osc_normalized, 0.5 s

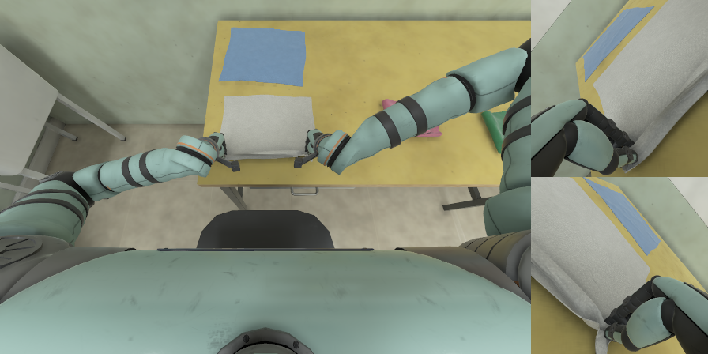R 386 -137 818, 0 0 -100, 100 2 0, 0, tips 11 32 104, 18 40 105, 3 40 106. L 375 133 820, 0 0 -100, -100 -1 0, 0, tips 13 -30 105, 18 -40 105, 4 -37 104. Base. Head 0 63. Camera 125 0 1324, 32 0 -95, 0 -100 0

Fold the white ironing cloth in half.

[0.134, -0.013, 0.169, -0.011, 0.225, -0.036, 1.00, 0.000, 0.000, 0.000, 0.000, 0.000, 0.000, 0.000, 0.000, 0.000, 0.171, -0.002, 0.199, -0.003, 0.219, -0.033, 1.00, 0.000, 0.000, 0.000, 0.000, 0.000, 0.000, 0.000, 0.000, 0.000, 0.000, 0.000, 0.000, 0.000, 0.000]
